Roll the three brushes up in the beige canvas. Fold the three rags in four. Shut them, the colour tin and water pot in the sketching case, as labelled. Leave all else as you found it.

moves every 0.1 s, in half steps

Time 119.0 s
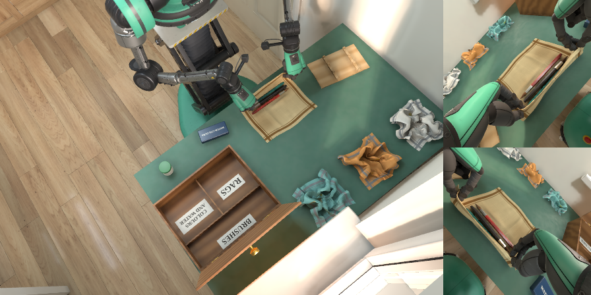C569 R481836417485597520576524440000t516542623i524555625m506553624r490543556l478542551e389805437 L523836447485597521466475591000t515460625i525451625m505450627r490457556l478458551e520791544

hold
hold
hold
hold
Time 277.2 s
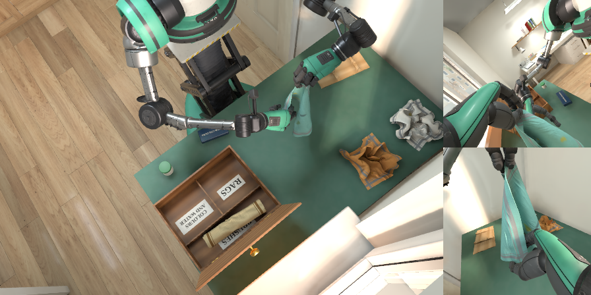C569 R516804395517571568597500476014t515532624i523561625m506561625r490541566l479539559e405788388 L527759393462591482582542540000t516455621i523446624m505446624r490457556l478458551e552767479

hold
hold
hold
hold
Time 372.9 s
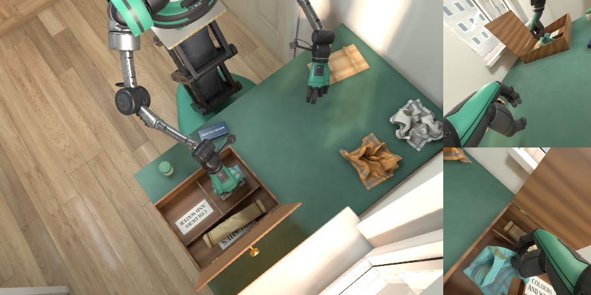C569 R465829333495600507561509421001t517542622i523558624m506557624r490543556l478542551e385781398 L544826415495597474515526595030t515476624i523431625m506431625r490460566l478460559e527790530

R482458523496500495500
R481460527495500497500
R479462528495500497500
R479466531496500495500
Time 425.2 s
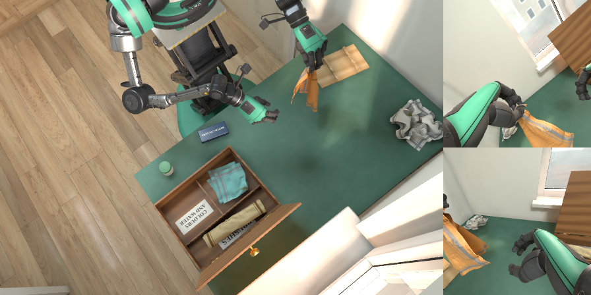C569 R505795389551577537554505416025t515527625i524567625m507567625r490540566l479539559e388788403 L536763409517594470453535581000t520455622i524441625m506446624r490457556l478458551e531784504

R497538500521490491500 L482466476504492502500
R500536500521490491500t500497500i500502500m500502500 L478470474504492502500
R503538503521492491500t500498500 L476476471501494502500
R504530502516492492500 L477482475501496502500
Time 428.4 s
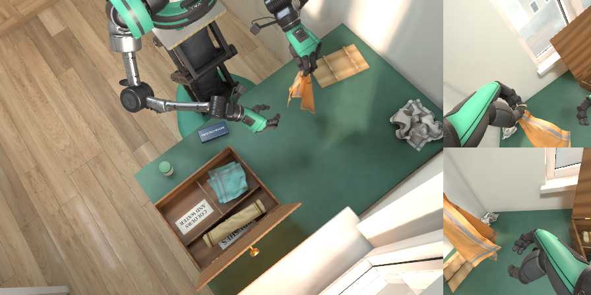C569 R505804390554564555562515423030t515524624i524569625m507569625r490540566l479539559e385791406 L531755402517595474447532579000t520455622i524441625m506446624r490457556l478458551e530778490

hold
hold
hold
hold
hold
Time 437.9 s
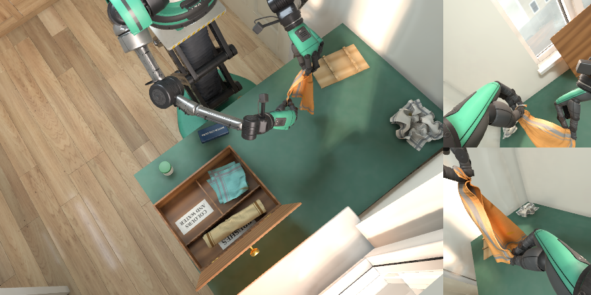C569 R520801397515559579595513472000t516541626i525550626m508550627r490543556l478542551e416779403 L533757403517595474448532579000t520455622i524441625m506446624r490457556l478458551e530778492

R495478494486512502500 L524516519
R495478494484514503500 L524520519497504500500
R495478494484514503500 L521522519497504500500
R494474492481516503500e470494483 L521526516496506498500
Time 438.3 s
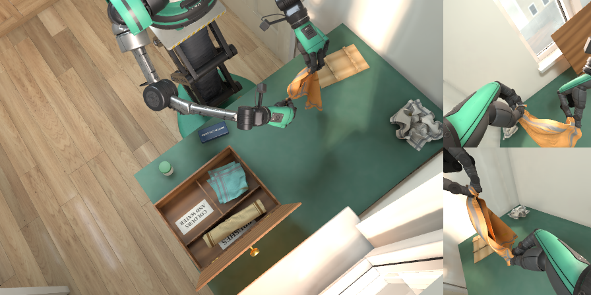C569 R519797395521568570592511461000t516541626i525550626m508550627r490543556l478542551e410780401 L538761407517594471450533580000t520455622i524441625m506446624r490457556l478458551e531782500

R494472492478516502500 L517528514497506497500
R494470492478518502500 L517528514499506498500
R495470494478518502500 L517528514499506498500
R496470495477518504500 L520526515496506498500e502508546
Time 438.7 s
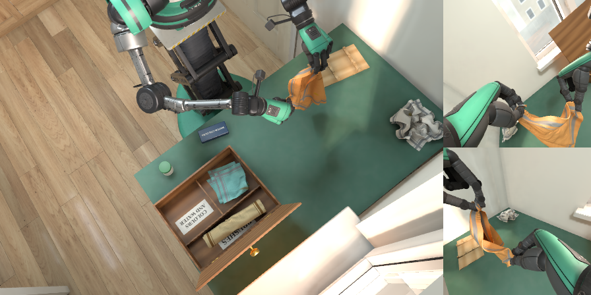C569 R518792393528578555586506449000t516541626i525549626m508550627r490543556l478542551e405778398 L541767410517594469455535582000t520455622i524441625m506446624r490457556l478458551e531785508

R496468495477518504500 L523524518496506498500
R497468497477520504500 L521522519496506498500
R499470498475520505500 L518526519496506498500
R500468500475520505500 L516528516496506498500
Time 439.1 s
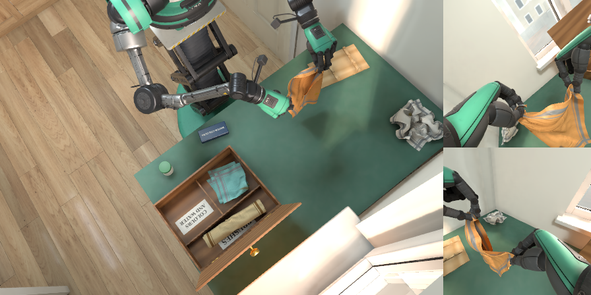C569 R518786391532587537578499437000t516541626i525549625m508550627r490543556l478542551e404775396 L546772413517592465459538583000t520455622i524441625m506446624r490457556l478458551e531787518

R501466502474520503500 L514532514497506500500
R503468503474520503500 L510534512499508498500
R502468506474520503500 L506534510497508497500
R504470507474520503500 L500536513496506498500
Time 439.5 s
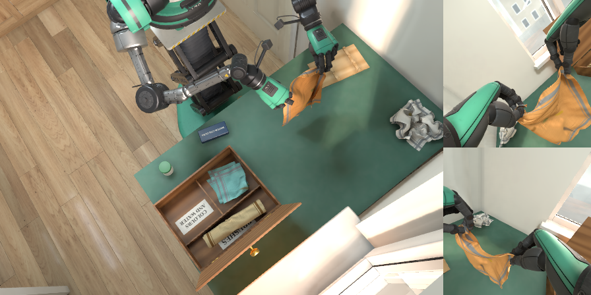C569 R519780391533593515568488428000t516541626i525549625m508550627r490543556l478542551e407772395 L547779415516591463463541584000t520455622i524441625m506446624r490457556l478458551e529788526

R504470507474520503500 L494538518496506498500
R506470510475520505500 L487538519496506498500
R507470512477520504500 L483536517496506498500
R507470512477520504500 L479536515497506500500
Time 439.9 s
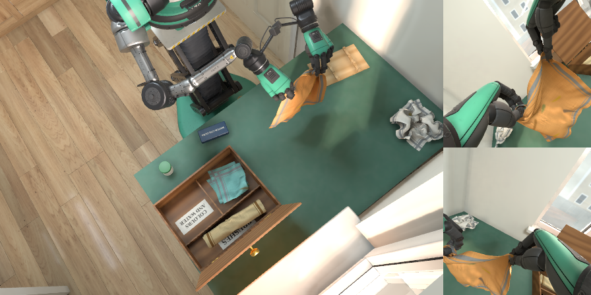C569 R520774392531595494558476422000t516541626i525549625m508549626r490543556l478542551e413769395 L545787419515590459467543584000t520455622i524441625m506446624r490457556l478458551e525791534

R506472510477518504500 L475534511499506498500
R509474511477518504500 L474530506499506498500
R510476512478516502500 L473528502499506498500
R509478514481516503500e535472507 L470524499497506500500
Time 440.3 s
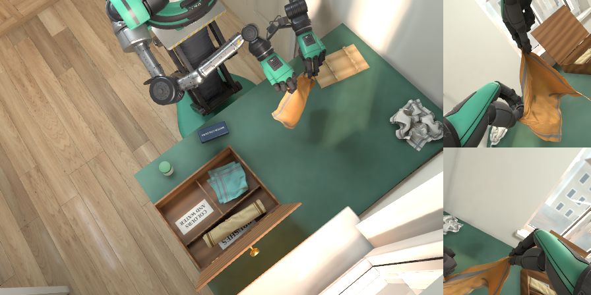C569 R522768394528593476549465420000t516541626i525549626m507547625r490543556l478542551e421764397 L539793420514589458471545585000t520455622i524441625m506446624r490457556l478458551e522792539

R507478512481516503500 L469520497496506498500
R508480509483514504500 L469516494
R508482509484512503500 L471514493499504498500
R506484508486512502500 L474512493499504498500
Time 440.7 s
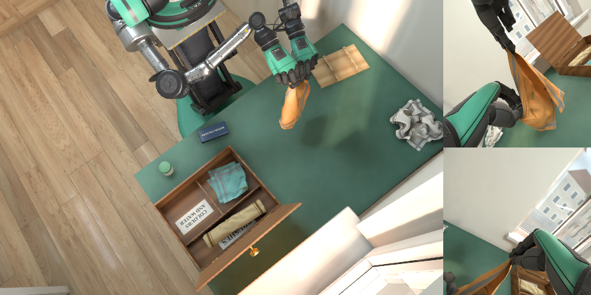C569 R523765395523590462542456420000t516541626i525550626m507547625r490543556l478542551e427759399 L533796419513588455474547585000t520455622i524441625m506446624r490457556l478458551e518795540

R505486509488510502500 L478508492499504498500
R504490505493506501500 L485504494
hold
R499498498
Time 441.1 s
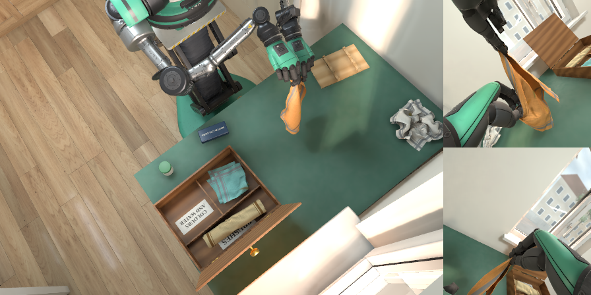C569 R524763396521588458539453421000t516541626i525550626m507546625r490543556l478542551e430758400 L531797418513588455475547585000t520455622i524441625m506446624r490457556l478458551e517796540

hold
hold
Lt496494498i498507498m500502499
Lt496503500i499501499m500496500r500501503l500501501
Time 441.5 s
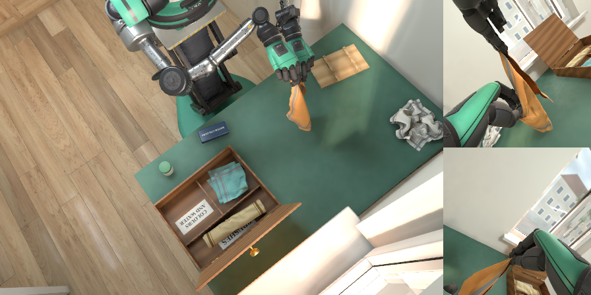C569 R523763396521588458539453421000t516541626i525550626m507546625r490543556l478542551e430758400 L531797418513588455475547585000t520455622i524441625m506446624r490457556l478458551e517796540

Lt495516502i499493500m500487502r500501504l501502505
Lt495522502i500490500m500484502r500502508
Lt496523502i500489500m500486501
Lt498513501i500494500m500494500r500500504
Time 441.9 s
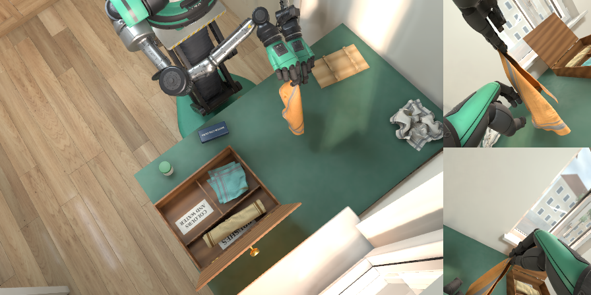C569 R523763396521588458539453421000t516541626i525550626m507546625r490543556l478542551e430758400 L531797418513588455475547585027t515473624i524432625m506431625r490460563l479460556e517796540

Lt500504500i500498500r500500502l500500502
L500498500r500500502
Lt500498500
Lt500499500l500500502
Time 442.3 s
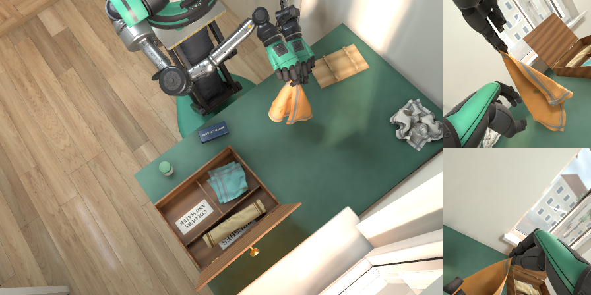C569 R523763396521588458539453421000t516541626i525550626m507546625r490543556l478542551e430758400 L531797418513588455476547585033t515477624i524429625m506430625r490460565l478460558e517796540

hold
hold
Ll501501501
hold
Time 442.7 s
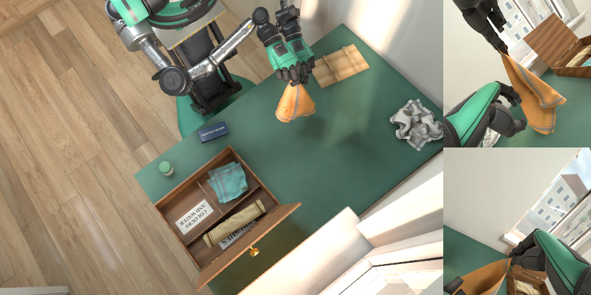C569 R523763396521588458539453421000t516541626i525550626m507546625r490543556l478542551e430758400 L531797418513588455476547585032t515477624i524429625m506430625r490460566l479461559e517796540

L502500506498502501500
L505500519497504500500
L507502530493504498500
L505508535493504498500
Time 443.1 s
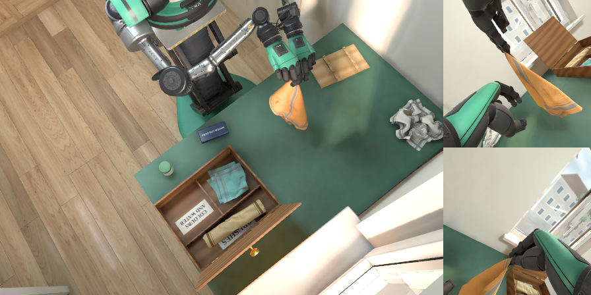C569 R524763396521588458539453421000t516541626i525550626m507546625r490543556l478542551e430758400 L532797422513587452478550584032t515477624i524429625m506430625r490460566l479461560e517794545

L504516533493504498500
L502520530493506498500
L500524528493506498500
L496526527494504499500
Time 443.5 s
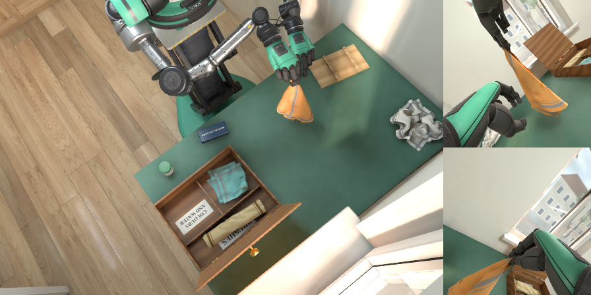C569 R523763396521588458539453421000t516541626i525550626m507546625r490543556l478542551e430758400 L532801427512584448481554582032t515477624i524429625m506430625r490460566l479461560e515790555

L495528525496504498500
L495528522493504498500
L497526518493504498500
hold
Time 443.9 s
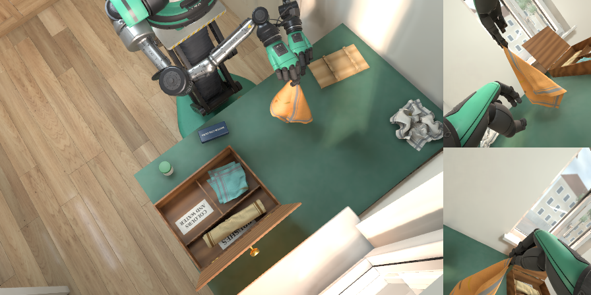C569 R523763396521588458539453421000t516541626i525550626m507546625r490543556l478542551e430758400 L531807432511582443484558580032t515477624i524430625m506430625r490460566l479461560e512787562

L498504504500502500500
hold
hold
L500498500
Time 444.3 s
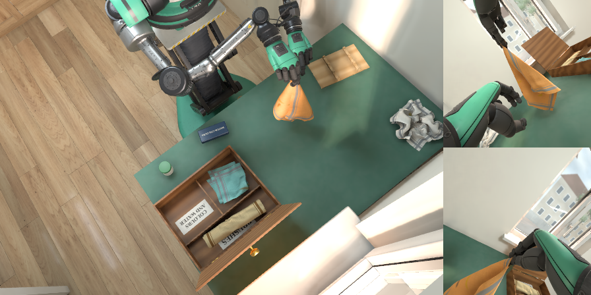C569 R524763396521588458539453421000t516541626i525550626m507546625r490543556l478542551e430758400 L531807432511582443484558580032t515477624i524430625m506430625r490460566l479461560e512786563

hold
hold
hold
hold
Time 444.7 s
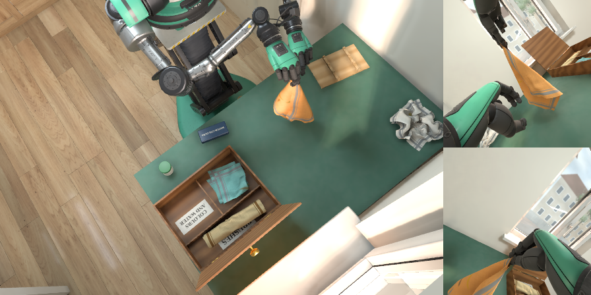C569 R523763396521588458539453421000t516541626i525550626m507546625r490543556l478542551e430758400 L531807432511582443484558580032t515477624i524430625m506430625r490460566l479461560e513786563

hold
hold
hold
hold
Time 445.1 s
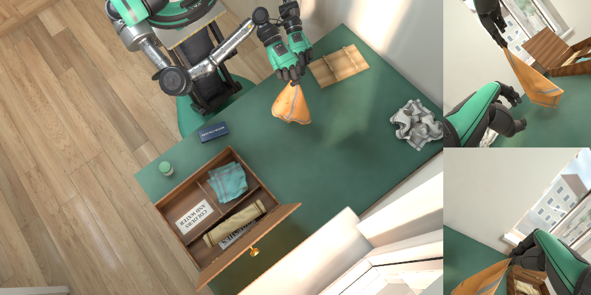C569 R523763396521588458539453421000t516541626i525550626m507546625r490543556l478542551e430758400 L531807432511582443484558580032t515477624i524430625m506430625r490460566l479461560e513786563

hold
hold
hold
hold
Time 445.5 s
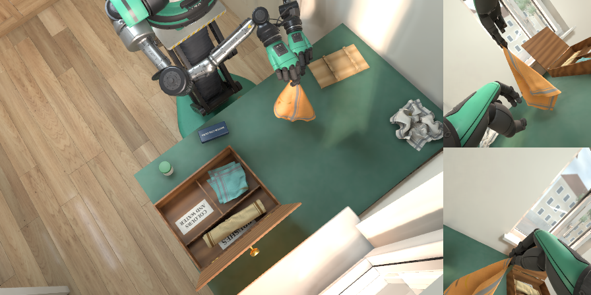C569 R523763396521588458539453421000t516541626i525550626m507546625r490543556l478542551e430758400 L531807432511582443484558580032t515477624i524430625m506430625r490460566l479461560e513786563

hold
hold
hold
hold
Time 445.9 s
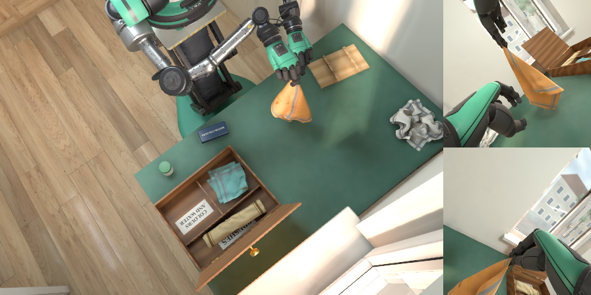C569 R523763396521588458539453421000t516541626i525550626m507546625r490543556l478542551e430758400 L531807432511582443484558580032t515477624i524430625m506430625r490460566l479461560e513786563

hold
hold
hold
hold
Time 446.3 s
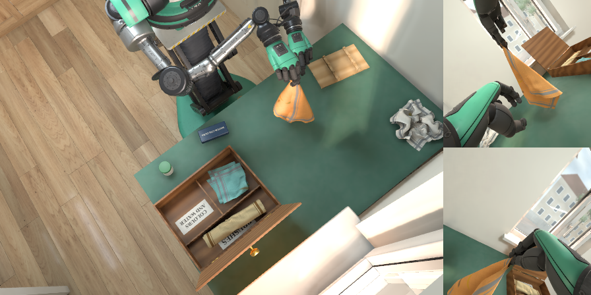C569 R523763396521588458539453421000t516541626i525550626m507546625r490543556l478542551e430758400 L531807432511582443484558580032t515477624i524430625m506430625r490460566l479461560e513786563

hold
hold
hold
hold
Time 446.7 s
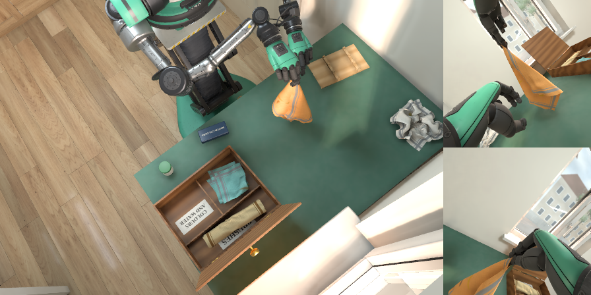C569 R523763396521588458539453421000t516541626i525550626m507546625r490543556l478542551e430758400 L531807432511582443484558580032t515477624i524430625m506430625r490460566l479461560e513786563

hold
hold
hold
hold
